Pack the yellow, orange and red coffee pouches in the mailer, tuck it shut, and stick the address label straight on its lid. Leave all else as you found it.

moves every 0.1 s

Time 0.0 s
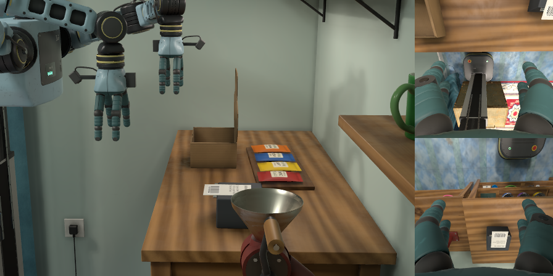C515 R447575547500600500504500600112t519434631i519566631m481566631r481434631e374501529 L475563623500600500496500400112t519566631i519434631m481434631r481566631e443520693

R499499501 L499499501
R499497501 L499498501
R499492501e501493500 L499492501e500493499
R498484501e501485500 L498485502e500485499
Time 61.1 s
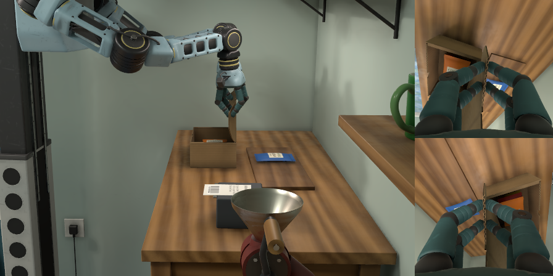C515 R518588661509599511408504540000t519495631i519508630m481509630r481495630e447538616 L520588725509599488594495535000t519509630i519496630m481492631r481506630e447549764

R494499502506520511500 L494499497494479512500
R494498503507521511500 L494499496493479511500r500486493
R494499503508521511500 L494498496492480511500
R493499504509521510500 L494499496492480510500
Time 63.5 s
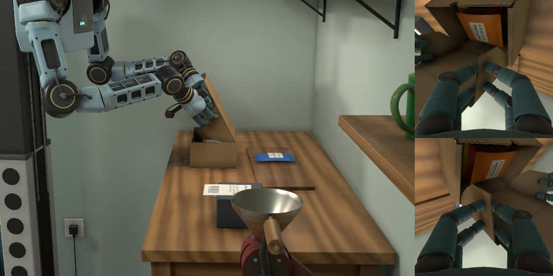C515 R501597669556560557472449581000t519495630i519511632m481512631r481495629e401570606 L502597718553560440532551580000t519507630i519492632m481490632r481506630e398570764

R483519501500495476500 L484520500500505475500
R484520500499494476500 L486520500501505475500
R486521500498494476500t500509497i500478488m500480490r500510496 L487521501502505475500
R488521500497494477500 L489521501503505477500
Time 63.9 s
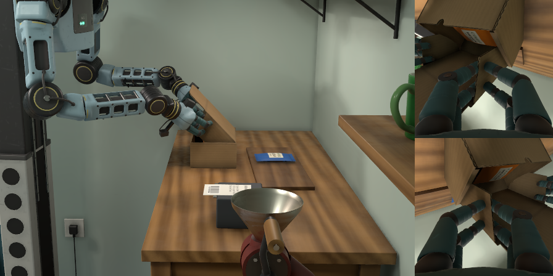C515 R497603668568545557457462582000t519495630i519511632m481512631r481494629e391571603 L498603718565545438548539579000t519507629i519492632m481490632r481507630e387570763

R491515500498495484500 L492515501502504483500
R494508500 L496508500
R496502501501498497500 Lt500494498m500521489r500486494
Ri500478487r500509497
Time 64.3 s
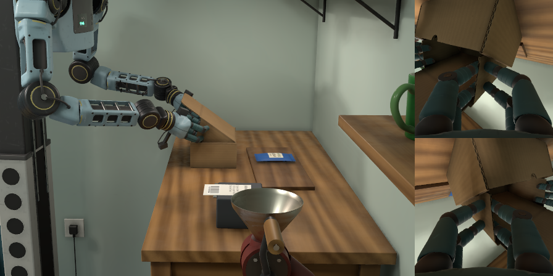C515 R495607668573537558450471582000t518495630i519511632m481512631r481495629e390570600 L497607719570536438555529579000t519507629i519492632m481490632r481506630e384569763

hold
hold
R498499501 Li500521488
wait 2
L498499498
Rt500508497m500479489r500508498
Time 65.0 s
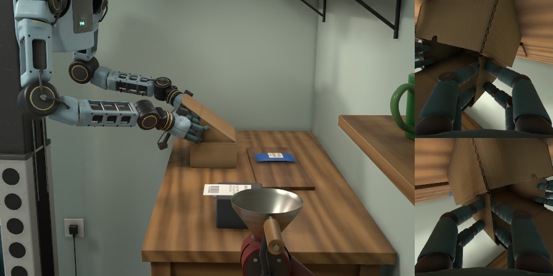C515 R495607668573537557451471582000t518495630i519511632m481512631r481495629e389570601 L497607719570536438555529579000t519508629i519492632m481490632r481506630e384569763

hold
L499499499
hold
hold
R498498502t500504498i500488494m500489495r500504498 L499499499500499500500t500497500i500517491m500517491r500491497
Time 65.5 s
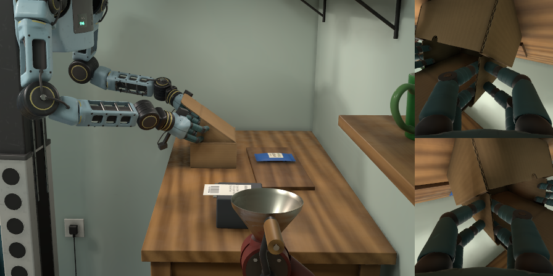C515 R495607668573537557451471582000t518495630i519511632m481512631r481495630e389570600 L496607718570536438555529579000t519508629i519492632m481490632r481507630e384569763

R498497501t500500501i500499500m500499500r500500499 L499498498502497500500t500499500i500514492m500514493r500494498
Rt500498500i500502500m500502500r500498500 L499498498503495500500t500500501i500512494m500511495r500496499
R496496500t500496501i500504500m500504500r500496501 L499498498503495500500i500509495m500509496r500497499
R486490500t500487500i500509499m500510499r500488501 Li500508496m500506497
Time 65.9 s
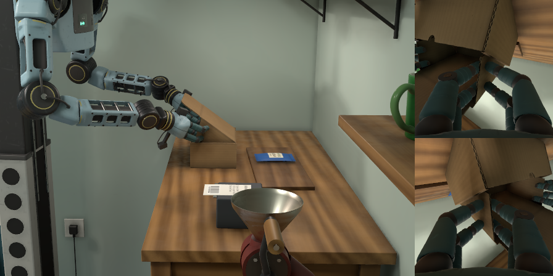C515 R494606668572537559450470581006t518492631i519514632m481515632r481492630e390569599 L497606718573539444550526583000t519509630i519493632m481491631r481508630e382569761

R476483499500498500500t500472500i500522498m500523499r500473501 Lt500500501i500507497m500505498r500497500
R469478493497496501500t500462498i500530498m500531499r500462499e474493486 Li500506497m500504498r500498500
R470478485493493502500t500464499i500530499m500530500r500465500e482486472 Li500505498m500504498
R477482471486487504500t500480500m500518500r500477500e502475454 Lm500503499
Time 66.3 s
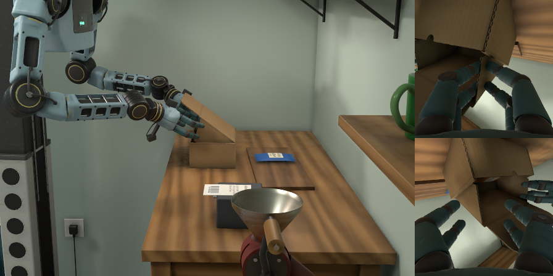C515 R485600665569541560446473580074t518452630i519543631m481545632r481456631e382567596 L496606718573539444549526583001t519510631i519492632m481490631r481508631e382569760

R484486462480482506500t500493501r500489500
R489484463476478508500 L499500499i500505498r500499500
R490481471475476509500r500499500 Lt500500499
R490476483474475510500 Li500504498
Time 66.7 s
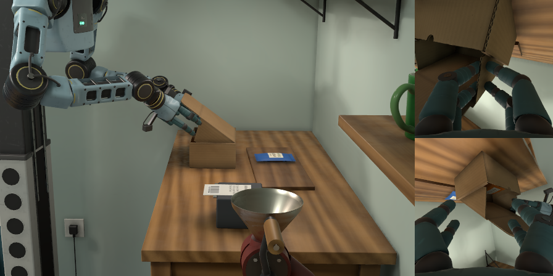C515 R481595655549562561430487570084t518450631i519550631m481549632r481450631e389557579 L496606718573539444549526583002t519510631i519492632m481490632r481508631e382569760

R489472491473475509500
R488470497472475510500
R488470500472475510500
R489471506471474510500
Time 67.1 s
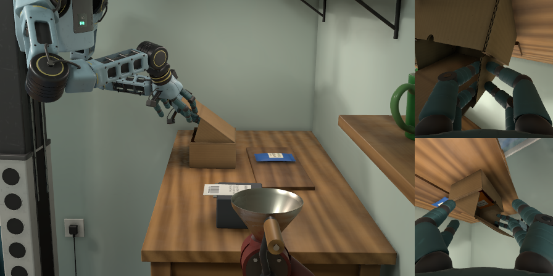C515 R476586653525583549413497550084t518450631i519550631m481549632r481450631e403551576 L496606718573539444549526583002t519510630i519492632m481490632r481508631e382569760

R490473515471474510500
R493477532472475510500
R495482549473476509500
R497487563474477509500e574484573
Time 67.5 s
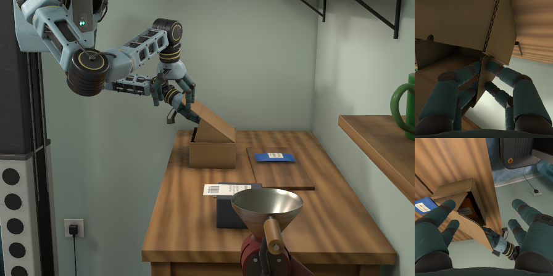C515 R474580663504597525403498524084t518450631i519550631m481549632r481450631e425549588 L496606718574539444549526583002t519510630i519492632m481490632r481508631e382569760

R497491570476478508500e570469577
R498495572480482506500e560458576
R498499572485486504500e544459575
R497503571491492502500
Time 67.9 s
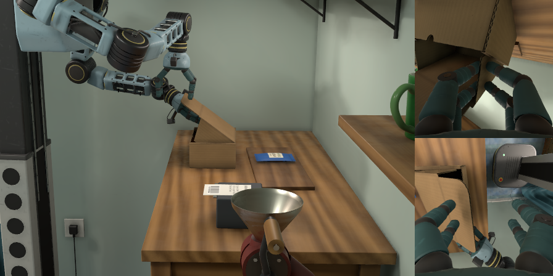C515 R473579687493600502400493505084t518450631i519550631m481549632r481450631e446538613 L496606718573539444549526583002t519510630i519492632m481490632r481508631e382569760

R496506566
R496505547
R497503525
hold
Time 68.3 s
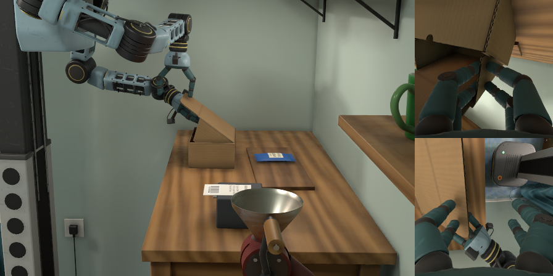C515 R473580702493600499400493503084t518450631i519550631m481549632r481450631e449534631 L496606718573539444549526583002t519510630i519492632m481490632r481508631e382569760

hold
R499500499
hold
R498500501500501500500 L499499500i500502499m500501499
